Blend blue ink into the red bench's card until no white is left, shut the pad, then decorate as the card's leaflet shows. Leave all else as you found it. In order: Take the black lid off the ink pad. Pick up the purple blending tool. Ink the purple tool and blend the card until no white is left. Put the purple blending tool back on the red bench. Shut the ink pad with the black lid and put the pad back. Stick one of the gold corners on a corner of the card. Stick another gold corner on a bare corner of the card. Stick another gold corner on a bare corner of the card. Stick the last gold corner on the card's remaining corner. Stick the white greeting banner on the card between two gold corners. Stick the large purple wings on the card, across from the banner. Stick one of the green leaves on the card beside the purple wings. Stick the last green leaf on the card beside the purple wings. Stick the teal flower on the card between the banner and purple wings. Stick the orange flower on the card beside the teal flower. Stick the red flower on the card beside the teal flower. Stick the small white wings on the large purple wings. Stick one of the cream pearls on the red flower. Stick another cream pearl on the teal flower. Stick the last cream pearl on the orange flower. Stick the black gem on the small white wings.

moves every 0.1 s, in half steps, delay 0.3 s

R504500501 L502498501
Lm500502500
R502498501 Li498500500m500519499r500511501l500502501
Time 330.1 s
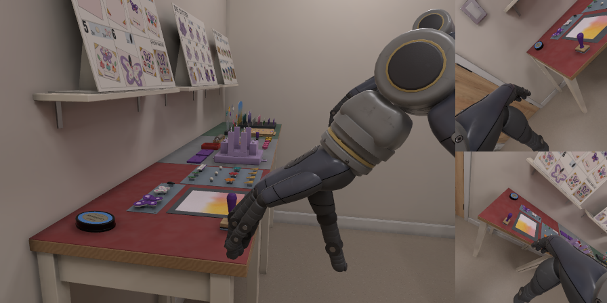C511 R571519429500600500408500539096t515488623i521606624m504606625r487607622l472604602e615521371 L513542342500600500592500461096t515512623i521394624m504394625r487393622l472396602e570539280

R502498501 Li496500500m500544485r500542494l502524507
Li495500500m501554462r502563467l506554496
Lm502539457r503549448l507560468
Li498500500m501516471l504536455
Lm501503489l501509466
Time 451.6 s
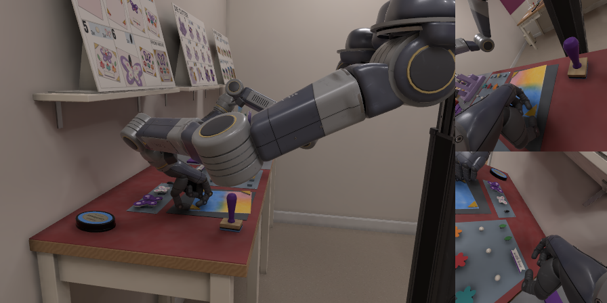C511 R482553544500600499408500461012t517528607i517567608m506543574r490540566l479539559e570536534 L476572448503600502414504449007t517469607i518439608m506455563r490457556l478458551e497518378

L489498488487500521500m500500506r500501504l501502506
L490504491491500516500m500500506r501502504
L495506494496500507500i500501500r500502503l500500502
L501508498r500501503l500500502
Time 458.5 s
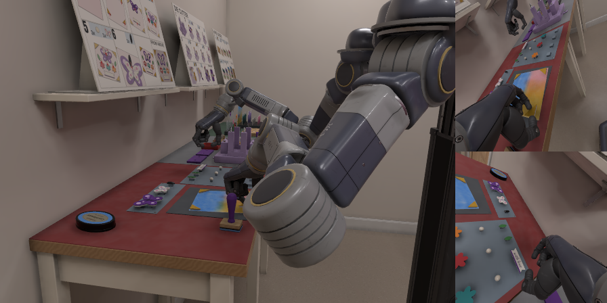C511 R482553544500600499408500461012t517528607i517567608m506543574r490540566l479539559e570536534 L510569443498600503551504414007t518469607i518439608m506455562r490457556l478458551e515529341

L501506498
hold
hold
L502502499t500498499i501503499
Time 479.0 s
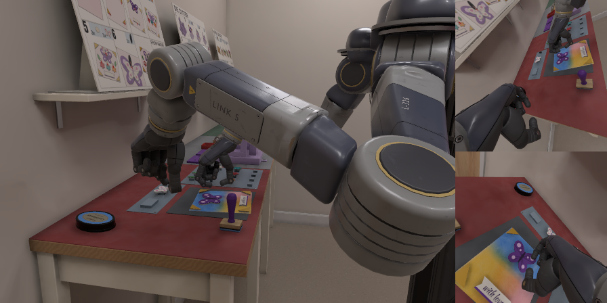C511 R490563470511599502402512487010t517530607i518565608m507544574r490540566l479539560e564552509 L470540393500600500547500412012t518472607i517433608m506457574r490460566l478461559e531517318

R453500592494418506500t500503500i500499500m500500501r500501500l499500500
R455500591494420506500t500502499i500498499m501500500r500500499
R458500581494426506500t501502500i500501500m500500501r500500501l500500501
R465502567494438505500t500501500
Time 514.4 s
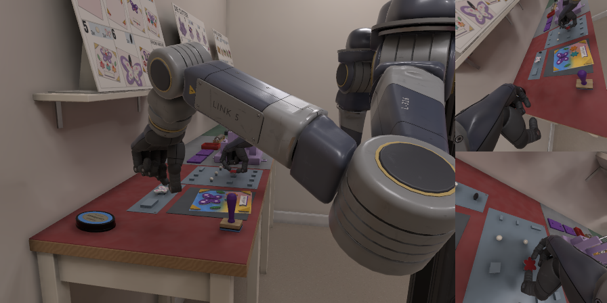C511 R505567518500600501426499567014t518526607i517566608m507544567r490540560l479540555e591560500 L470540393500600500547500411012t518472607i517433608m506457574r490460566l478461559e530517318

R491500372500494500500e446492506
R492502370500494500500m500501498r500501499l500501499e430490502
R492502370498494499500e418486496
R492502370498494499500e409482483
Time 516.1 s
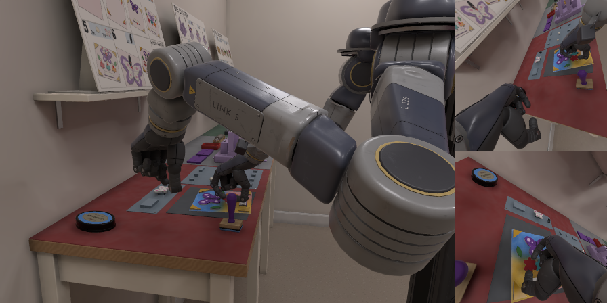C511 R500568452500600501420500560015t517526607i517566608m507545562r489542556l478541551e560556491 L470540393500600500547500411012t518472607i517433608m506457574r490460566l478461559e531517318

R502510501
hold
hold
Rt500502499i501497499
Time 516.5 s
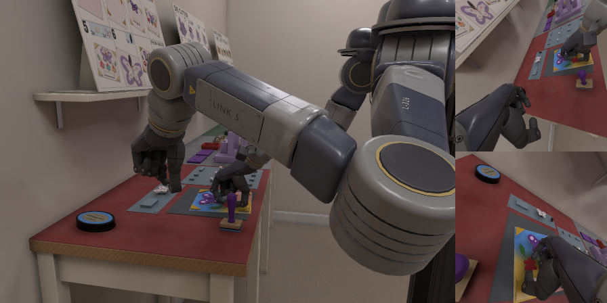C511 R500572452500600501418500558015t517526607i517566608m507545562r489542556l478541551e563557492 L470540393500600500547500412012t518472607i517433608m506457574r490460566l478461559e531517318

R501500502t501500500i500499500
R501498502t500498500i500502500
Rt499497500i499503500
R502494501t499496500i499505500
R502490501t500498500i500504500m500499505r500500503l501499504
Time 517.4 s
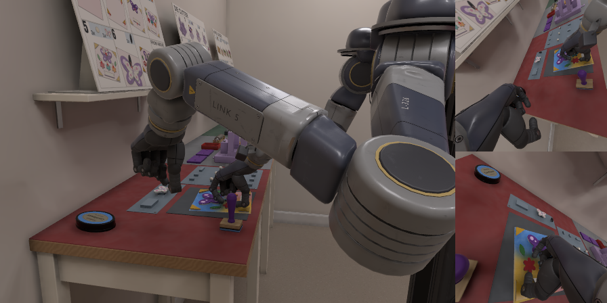C511 R499571452500600501418500558021t516522607i517571609m507545564r489542557l478541552e563557492 L470540393500600500547500411012t518472607i517433608m506457574r490460566l478461559e531517318

R521504487491500487500r500500502l500500502
R510508495496500493500m500500501r500500502
R504508501
R504506501l501500501
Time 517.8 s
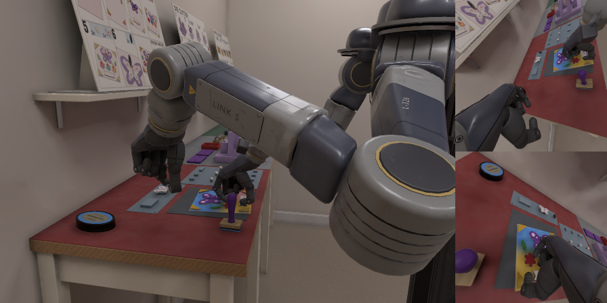C511 R503570449508599494419510557021t517522607i517572608m507543573r490541564l478540557e561556490 L470540393500600500547500411012t518472607i517433608m506457574r490460566l478461559e531517318

Rm500500501
Rr500499501l501500501
hold
hold
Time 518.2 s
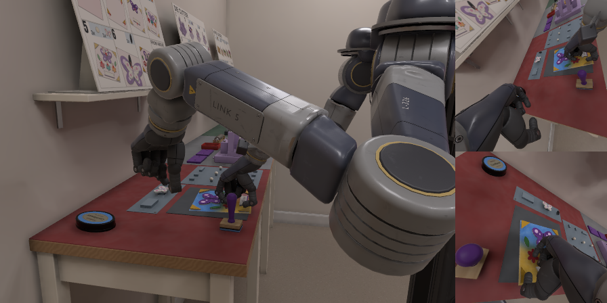C511 R505571448512599492419514557020t517522607i517572607m507543574r490541565l478540559e561557490 L470540393500600500547500411012t518472607i517433608m506457574r490460566l478461559e531517318

R501494502t500502499i500499500
R500482500498498501500t500504499i500497500m500500498r500501498l500500498e507506477
R498476499t500505498i500496499m500500497r500500497e525514447
R483472514502496501500t500501500i500499500m499500500r499500500l500499500e513508452
R457466531503490503500t500499501i500501501r500500501e482494482
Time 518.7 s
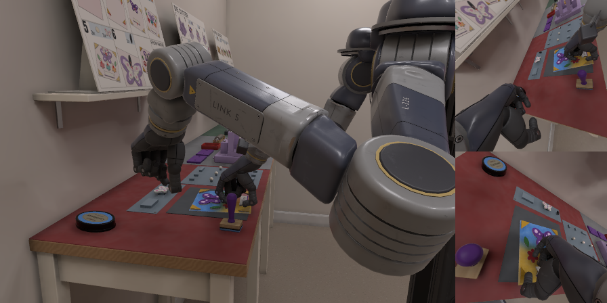C511 R504570448511599492419514557019t517523606i517571607m507543574r490540566l479540560e561556490 L470540393500600500547500411012t518472607i517433608m506457574r490460566l478461559e531517318

R425472546503484505500t500498501m500500502
R405490557504480507500r500500501
R398498561504478507500
R398498561503476509500
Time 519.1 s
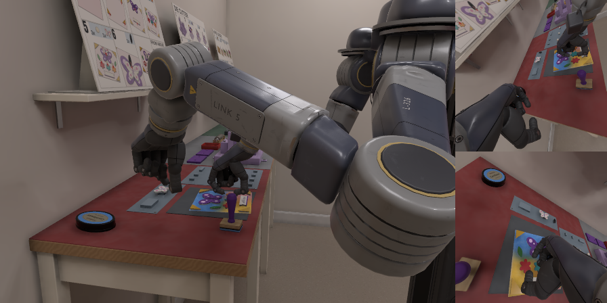C511 R498564452511599494416512552016t517525606i517570608m506543574r490540565l479539559e562558482 L470540393500600500547500412012t518472607i517433608m506457574r490460566l478461559e531517318

R398498561501476511500
R398500561501476511500
R405502557501478509500
R418504548501482509500
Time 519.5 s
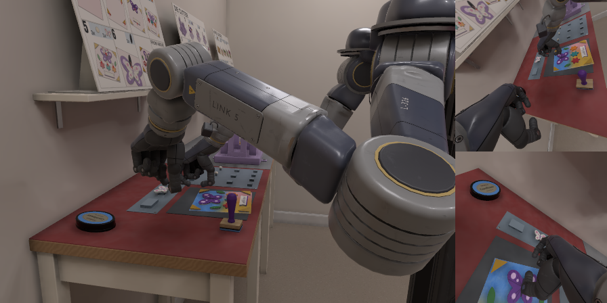C511 R475563465506600498407507537017t517524606i517570608m506543574r490540566l479539559e554554487 L470540393500600500547500412012t518472607i517433608m506457574r490460566l478461559e531517318

R444510533502488507500
R471516518501494504500
R491512508
hold
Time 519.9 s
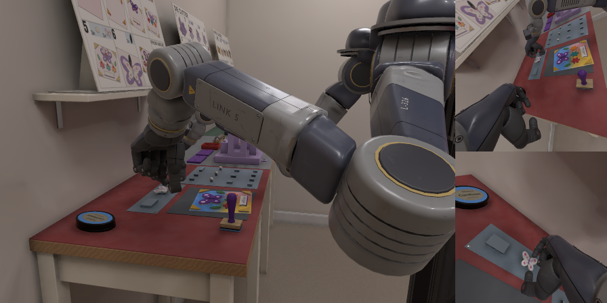C511 R455564476502600500403502523017t517524606i517570608m506543574r490540566l479539559e547549492 L470540393500600500547500412012t518472607i517433608m506457574r490460566l478461559e531517318

R502500501499500502500
hold
R502500501
R501506502
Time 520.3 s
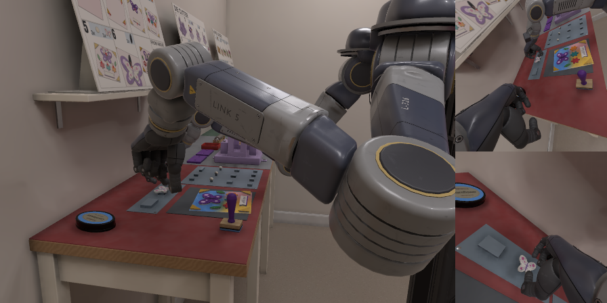C511 R452566478501600500402501521017t517524606i517570608m506543574r490540566l479539559e546548492 L470540393500600500547500412012t518472607i517433608m506457574r490460566l478461559e531517318

R501516502
R503520503501498502500
R503520503
R501512502500500500500
hold
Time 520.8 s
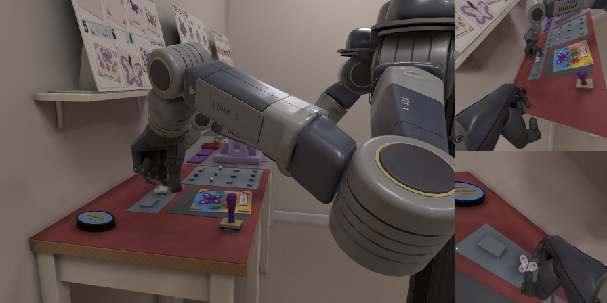C511 R452568478500600500402500521017t517524606i517570608m506543574r490540566l479539559e547549492 L470540393500600500547500411012t518472607i517433608m506457574r490460566l478461559e531517318

hold
hold
Rt501505500i501495500
hold
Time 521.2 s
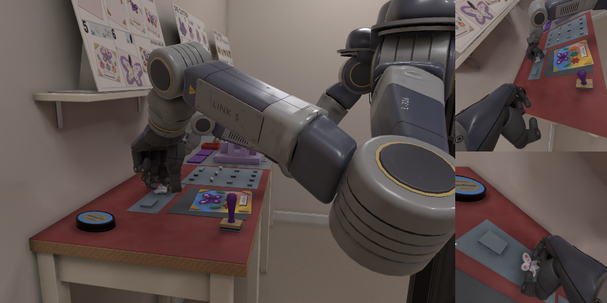C511 R452571478500600500402500521017t517524606i517570608m506543574r490540566l479539559e548550492 L470540393500600500547500411012t518472607i517433608m506457574r490460566l478461559e531517318

Rt500501500i500495500
Rt500498500i500495500
Ri500495500
R502500501i501495500
Rt500502499i500498499m500500499r500500499
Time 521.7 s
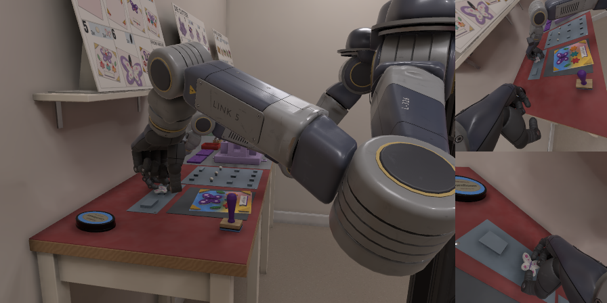C511 R452571478500600500402500521013t517526607i518565608m506543574r490540566l479539559e548550492 L470540393500600500547500411012t518472607i517433608m506457574r490460566l478461559e531517318

Rt500505498i501497497m500500497r500500497l500501498
Rt500506498l501500497
Ri501495497m500500497r500500497l501501497
R501494502t500503499m500500497r500500497l501501497
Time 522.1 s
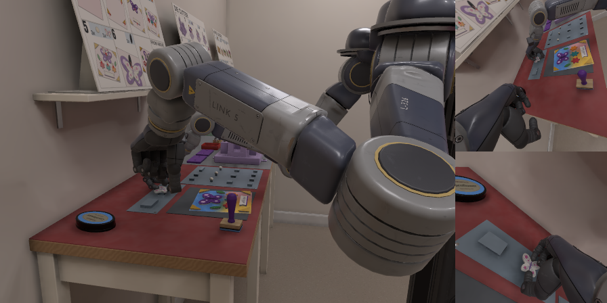C511 R452571478500600500402500521013t517525607i518562609m506543574r490540566l479539559e548550492 L470540393500600500547500411012t518472607i517433608m506457574r490460566l478461559e531517318

R502478501t500501499i500496498m500500497r500500497
R516466496t500500499i500497499m500500497r500500497l500500498
R549466484500496500500r500501498l500501499
R582474471500492500500m500501499r500502499
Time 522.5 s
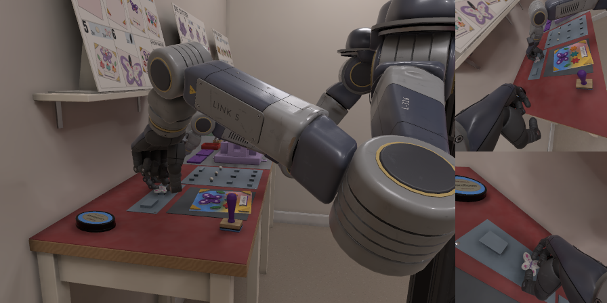C511 R452571478500600500402500521011t517527607i518564608m506543570r490540562l479540556e548550492 L470540393500600500547500412012t518472607i517433608m506457574r490460566l478461559e531517318

R605488459500492500500i501497499r500501500l500500501
R614500455500492500500i501496498e574536489
R609504458500492500500t500502499l500499500
R588508466501492498500m500500499r499501499l500500499
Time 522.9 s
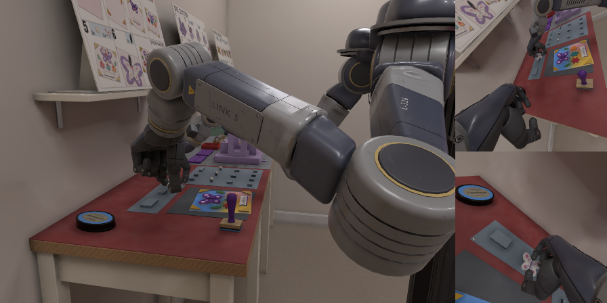C511 R462564474499600500402499518012t518527607i518563608m506544567r490541559l479541554e552552492 L470540393500600500547500411012t518472607i517433608m506457574r490460566l478461559e531517318

R555516477t499503498i500495498m500500498r499501498l500501498
R528518490m500500497
R511510497498498499500t499501499i500497499m500500499
Rm500500501r500500501l501500501
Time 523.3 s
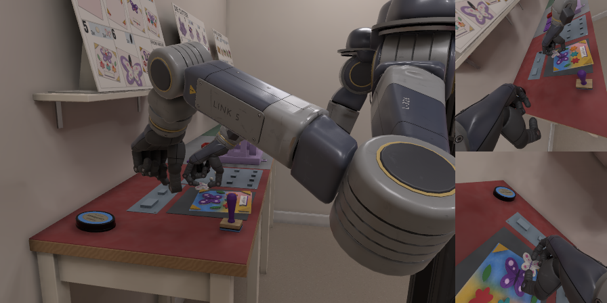C511 R484565465499600500401499512012t518527607i518563608m506544567r490541559l478540554e568559488 L470540393500600500547500411012t518472607i517433608m506457574r490460566l478461559e531517318

Rm500500502
Rm500500502r500500502l501499501
R502502501
R504510499501498498500
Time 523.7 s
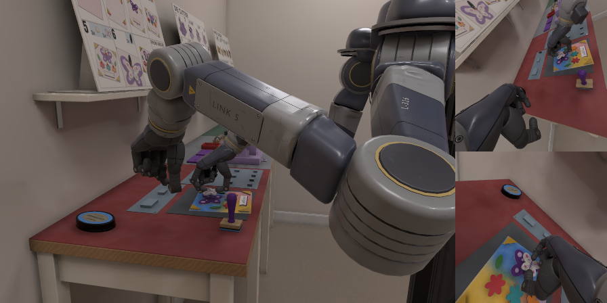C511 R487567464499600500401499511012t517527607i518563608m506544565r490542558l478541553e573560487 L470540393500600500547500411012t518472607i517433608m506457574r490460566l478461559e531517318

R504518499501496498500
R502522501
R502518501
R502508501
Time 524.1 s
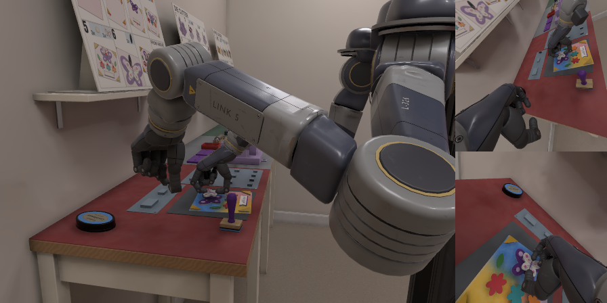C511 R487569464500600500400500510012t517527607i518563608m506544567r490542560l479540554e573560487 L470540393500600500547500411012t518472607i517433608m506457574r490460566l478461559e531517318

R504502501
hold
Rt500501499m500500501
Ri501498499
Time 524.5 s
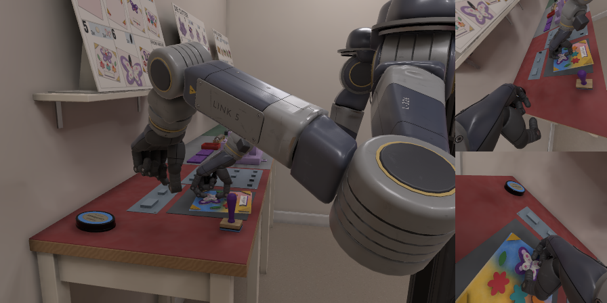C511 R487571464500600500400500509012t517527607i518563608m506544567r490542560l479540554e575561487 L470540393500600500547500411012t518472607i517433608m506457574r490460566l478461559e531517318

R502500501t500501500i500499500m500500499
R502498501t500499500i500501500m500500499
Rt499497500i499503500
R502496501t499495500i499504500
R502492501t500497500i500506500m500500501r500500501l500500501
R504488501t501500500m500499504r500500502l500500502
R508484500499500496500i500502500m500499505
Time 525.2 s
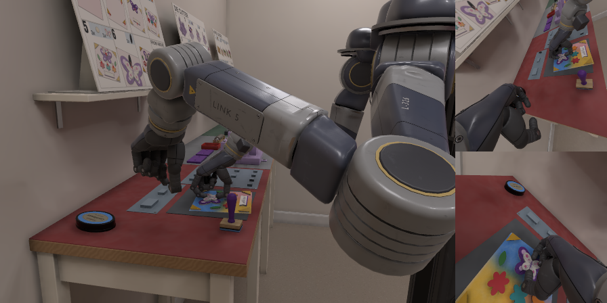C511 R487571464500600500400500509014t517526607i517565608m506544567r490542560l479540554e575561487 L470540393500600500547500411012t518472607i517433608m506457574r490460566l478461559e531517318

R515486500499498489500t500501500m500500505r500500502l500500502
R523492501499500483500r500500502
R527500500498500480500m500500502r500500502l500500502
R519504500498500487500r500500502
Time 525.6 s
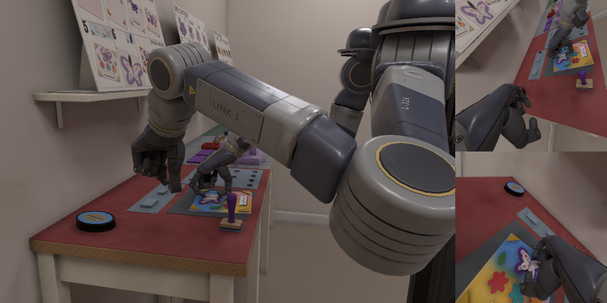C511 R488569463502600500400502509018t517524607i517570608m506543570r490542562l478540556e573561487 L470540393500600500547500411012t518472607i517433608m506457574r490460566l478461559e531517318

R508506500m500500501
R504506501501500498500r500499501l501500501
R501506502r500499501
Rl500499501
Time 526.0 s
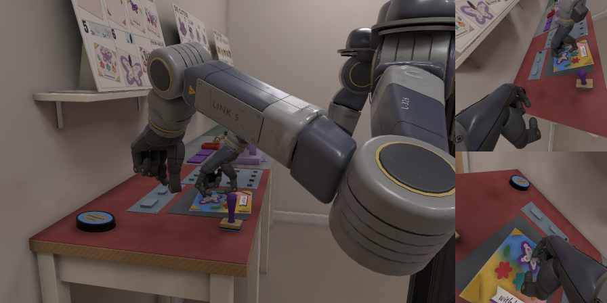C511 R493569463513599499401513509018t517524607i517570608m506543574r490542564l478540558e570560488 L470540393500600500547500411012t518472607i517433608m506457574r490460566l478461559e531517318

R504504501r500499501l500499501
R504504501
hold
R504498501t500505500i500495500
R504488501
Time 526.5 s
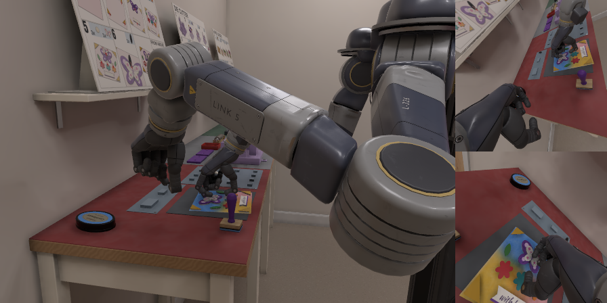C511 R493570463514599499401514509017t517524607i517570607m506544574r490540566l478539560e570560488 L470540393500600500547500411012t518472607i517433608m506457574r490460566l478461559e531517318

R500476513499494502500i500495500
R495466536501482504500i500497500
R493468565500468506500t500501500
R489482591498454508500i500499500
R484494606497446510500t500500499i500497499m500500499r500500499l500500499
